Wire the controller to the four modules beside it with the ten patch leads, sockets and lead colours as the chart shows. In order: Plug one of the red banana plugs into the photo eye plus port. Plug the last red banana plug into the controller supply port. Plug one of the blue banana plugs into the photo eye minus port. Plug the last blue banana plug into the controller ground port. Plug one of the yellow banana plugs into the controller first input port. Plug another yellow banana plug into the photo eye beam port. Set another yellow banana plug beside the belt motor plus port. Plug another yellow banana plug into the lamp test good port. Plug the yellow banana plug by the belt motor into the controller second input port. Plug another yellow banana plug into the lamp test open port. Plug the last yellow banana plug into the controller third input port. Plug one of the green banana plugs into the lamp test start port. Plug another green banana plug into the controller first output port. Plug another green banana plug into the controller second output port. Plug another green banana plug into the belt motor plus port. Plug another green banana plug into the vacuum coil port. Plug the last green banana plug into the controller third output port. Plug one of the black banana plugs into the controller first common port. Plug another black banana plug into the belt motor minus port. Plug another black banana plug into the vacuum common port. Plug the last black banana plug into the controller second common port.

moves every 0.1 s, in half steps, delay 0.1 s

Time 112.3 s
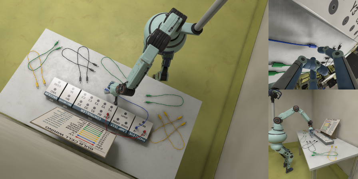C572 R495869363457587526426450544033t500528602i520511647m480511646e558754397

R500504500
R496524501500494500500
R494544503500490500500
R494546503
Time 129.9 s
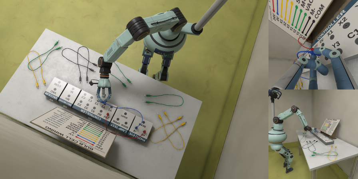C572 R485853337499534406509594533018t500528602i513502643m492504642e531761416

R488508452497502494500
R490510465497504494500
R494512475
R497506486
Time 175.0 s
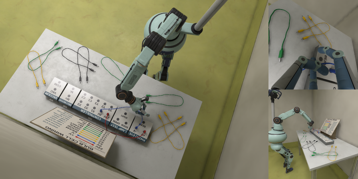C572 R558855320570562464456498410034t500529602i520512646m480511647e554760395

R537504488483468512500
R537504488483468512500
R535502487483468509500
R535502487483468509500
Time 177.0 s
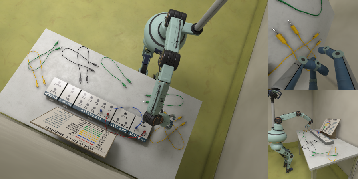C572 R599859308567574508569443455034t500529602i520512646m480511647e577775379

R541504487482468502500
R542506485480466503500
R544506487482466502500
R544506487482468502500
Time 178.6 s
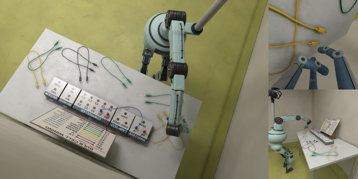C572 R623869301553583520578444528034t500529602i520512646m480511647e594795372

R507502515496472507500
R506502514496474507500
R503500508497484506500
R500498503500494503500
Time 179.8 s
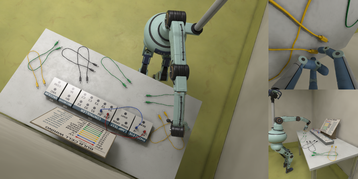C572 R624877305542586528573450546034t500529602i520512646m480511647e598800372

R500506500
hold
Rm500499499
Ri494496500m498500499
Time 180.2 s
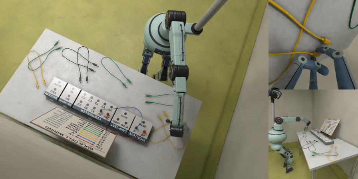C572 R624878305542586527573450546034t500529602i520512646m480512647e598801372

Ri487492494m498500500
Ri492494496m506496501
Ri495496499m513492493
Ri490494495m502499499
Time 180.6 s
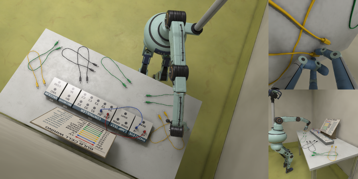C572 R624878305542586527573450546027t500529602i511507643m480512647e598801372

Ri488493492m506496501
Ri488493492m509495498
Ri488494491
Ri487496491
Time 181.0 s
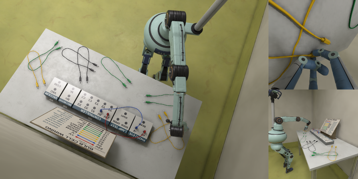C572 R624878305543586527573450546020t500529602i507501641m485509646e598801372

Ri487498492m509495496
Ri488500493
Ri489502494m509494496
Ri489502495
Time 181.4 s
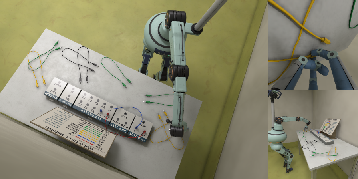C572 R624878305543586527573450546019t500529602i506498639m485508646e598801372

R501502501t500499497i490502495
R501492501m508493496
R500476500
R500458500
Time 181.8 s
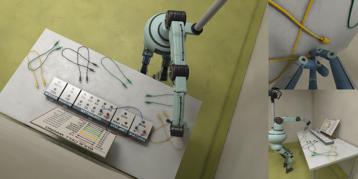C572 R624877305542586527573450546018t500528600i506498639m484507646e598800372

R500448500
R500448500t500500501m511497496
R500454500
R500470500t500500502i491501495
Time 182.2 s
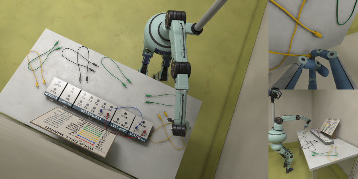C572 R624866305542586527573450546018t500528600i506499639m483506646e598792372

hold
hold
hold
R500524500
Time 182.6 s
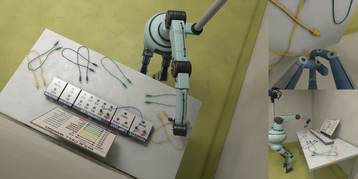C572 R624864305542586527573450546018t500528602i506499639m484506647e598790373

R500546500
R500552500
R500548500
R500540500
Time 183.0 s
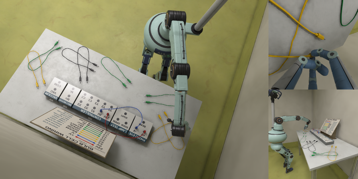C572 R624873305542586528573450546018t500528601i506499639m484506647e598796372

R500528500
R500516500
hold
hold
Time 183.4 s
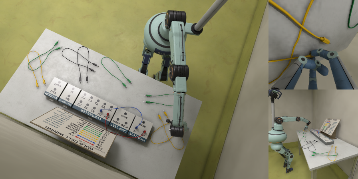C572 R624878305542586527573450546018t500528602i506499639m484507647e598801372

hold
Rt500500497i509505504m496502500
Ri506504500m493504500
Rt500500499i506504500
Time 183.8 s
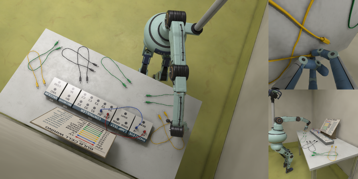C572 R624878305542586527573450546023t500528599i510501641m482508646e598801372

Ri508506501m496503500
Rt500500501i510509505m500501500
Rt500500501i506507505m502501500
Rt500500502
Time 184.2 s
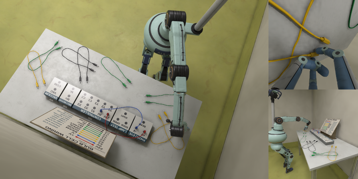C572 R624878305542586527573450546032t500528600i518508643m478511647e598801372

Ri501502502
Rt500500502i500501502
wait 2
R500482500
R500464500
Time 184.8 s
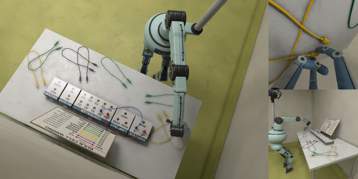C572 R624877305542586527573450546033t500528603i520511647m480512647e598799372

R500462500
R500470500
R500482500
hold
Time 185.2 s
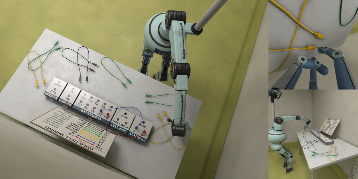C572 R624870305542586527573450546033t500528603i520511647m480512647e598795372

hold
hold
R500520497497496503500
R500540494496494504500
R501542493499496504500
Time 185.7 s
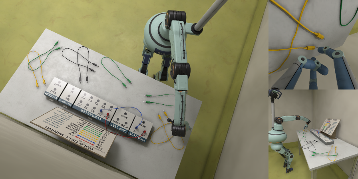C572 R624871305541587527573451547033t500528603i520511647m480512647e598795372

R500530494
R500516497
hold
hold
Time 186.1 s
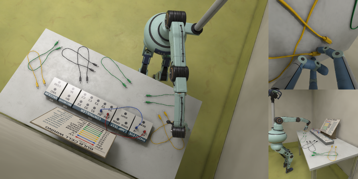C572 R624878304539588527573452549033t500528603i520511647m480512647e599805371

hold
Ri492496500m507496500
Ri487492494m506496501
Ri487492494m513492494
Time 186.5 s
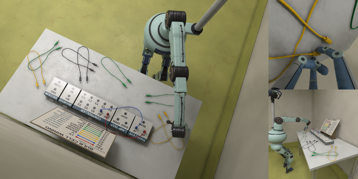C572 R624878304539588527573452549032t500528603i518511647m481511647e599805372

Ri487492493m512492493
Ri488493492
Ri487496492
Rm508497496
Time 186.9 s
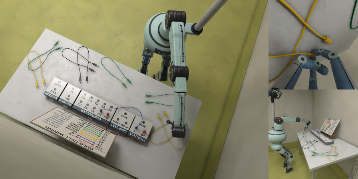C572 R624878304539588527573452549018t500528603i509502642m487506645e599805372

Rt500500497i488499493m508498496
hold
hold
Ri489499494
R500502500
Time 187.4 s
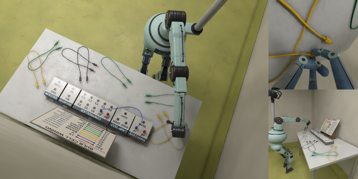C572 R624878304539588527573452549018t500528600i508501642m486506644e599805372

R500500500
R500488500
R499472499
R500456500
R500450500
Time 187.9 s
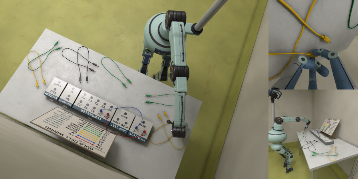C572 R624875304539588527573452549018t500528600i508501642m486505644e599802372

R501448499
R500454500
R500472500
R500490500
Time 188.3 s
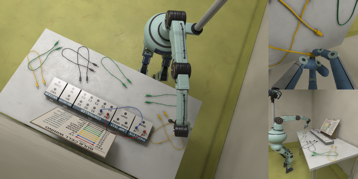C572 R624864303539588527573453549018t500528600i508501641m486505644e599794372

R500500500
hold
R497496500
R480476495499508499500
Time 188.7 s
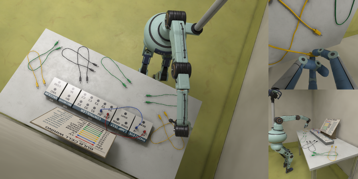C572 R624863304539588527573452549018t500528600i508501641m486505644e599793372

R460454489499516499500
R446434487500524497500
R442422488501528496500
R445412488503530494500
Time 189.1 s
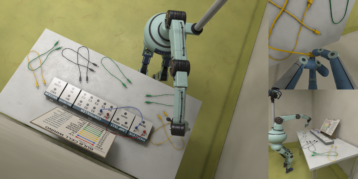C572 R616854301543588522578452540018t500528600i508501641m486505644e594786373

R448408488503532494500
R450404491504534493500
R456402493506534491500
R465402496506534491500
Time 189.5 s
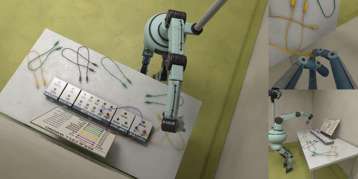C572 R604831298552584511583447517018t500528600i508501641m486505644e584774378

R473400499506534489500
R479398502507534487500
R484396504507534487500
R493400507508532486500
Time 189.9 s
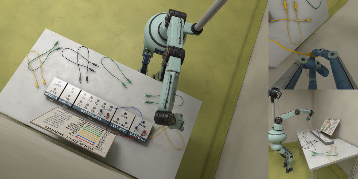C572 R598808298561580500579440492018t500528600i508501641m486505644e580762383

R500398508510532484500
R504398510510532484500
R510400513511532483500
R519400515511530480500
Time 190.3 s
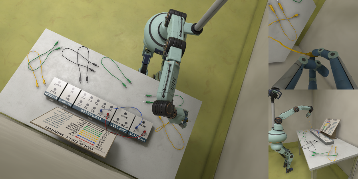C572 R598789300567574491569433472018t500528600i508501641m486505644e579754389

R523400517511530480500
R527400518513528481500
R533400521512528479500
R537402522512526479500
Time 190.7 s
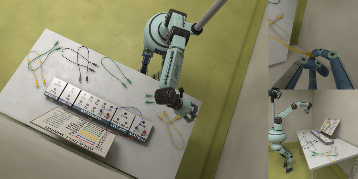C572 R603766303574565481551428452018t500528600i508501641m486505644e580742397

R540404525512524479500
R543408522512522479500
R544410524512520479500
R548412525511518480500
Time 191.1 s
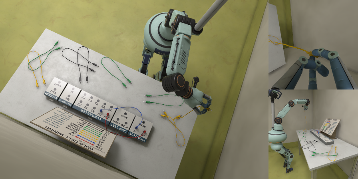C572 R613742309580554472526428436018t500528600i508501641m486505644e585730409

R541422529513518481500
R496450547515518479500
R446484564517516477500
R420496573518516476500
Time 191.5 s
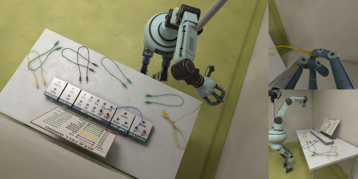C572 R619729315582546466508432427018t500528600i508501641m486505644e588724417

R417498573519518474500
R420502573519518474500
R423502573521518476500
R423502570521518476500
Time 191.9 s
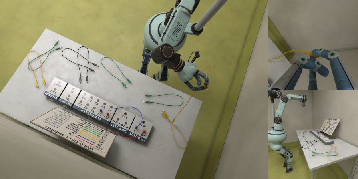C572 R601728331585534460485443419018t500528600i508501641m486505644e587716433

R423502567521518476500
R426504565521518476500
R431506559520516477500
R458504537513510484500
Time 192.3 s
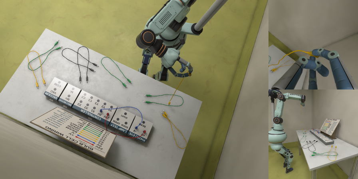C572 R584728346584525452463461415018t500528600i508501641m486505644e588713442

R485502513
hold
R500502497
hold
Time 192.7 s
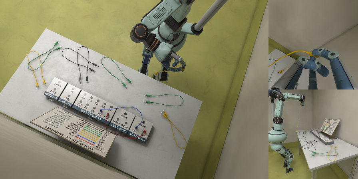C572 R579729351584522450457469415018t500528600i508501641m486505644e588713443

hold
R469504526508508489500
R438510549518516479500
R427518555519518474500
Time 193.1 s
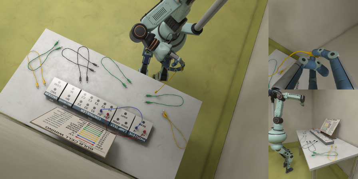C572 R576729353583520448454473415018t500528600i508501641m486505644e588713444

R430528546519518474500
R438548521521518476500
R448566496522518474500
R452572484521520473500
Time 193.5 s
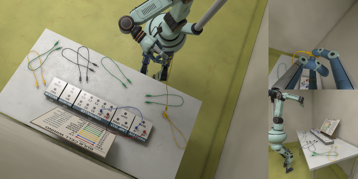C572 R561735361578513439439495421018t500528600i508501641m486506644e585713444

R452570481519520474500
R452570481521520476500
R453568479521520476500
R452568481521520476500
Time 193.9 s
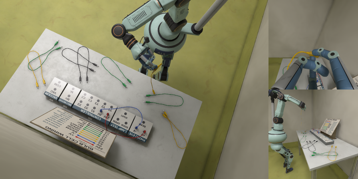C572 R550751357571508430430520431018t500528600i508501641m486506644e577716440

R450568482521520476500
R450566485521520476500
R448566488521520476500
R448568491521520476500
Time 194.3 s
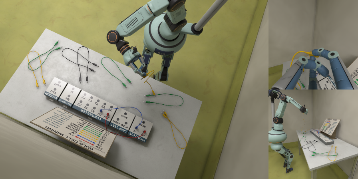C572 R539766353562507422427544447018t500528600i508501641m486506644e568720436

R448566494521520476500
R446566495519520474500
R446566498519520474500
R445568499522520474500
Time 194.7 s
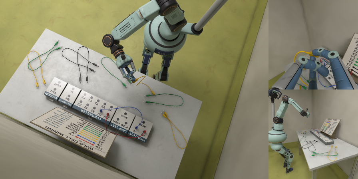C572 R527781351551509415432565466018t500528600i508501641m486506644e559725433

R445566499521520476500
R445566499521520476500
R443568501521520476500
R442568502521520476500
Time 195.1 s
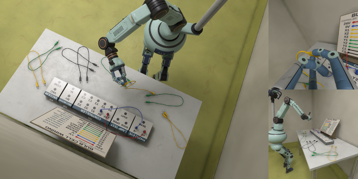C572 R514796350541513410443581487018t500528600i508501641m486506644e550731431

R439570502521520476500
R439570502521520476500
R438572504521520476500
R436572505521520476500
